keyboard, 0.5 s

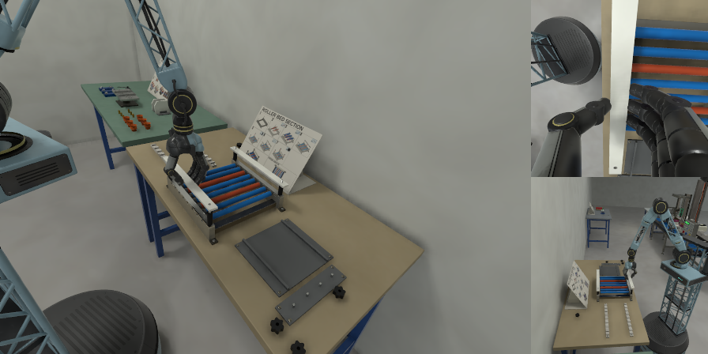R -227 516 764, 0 100 0, 77 0 63, 24, tips 0 -25 175, 30 22 178, 0 22 178, -30 22 178. Base. Camera 1519, 6 53 84, 99 -10 0

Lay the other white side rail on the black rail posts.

> f11 x15
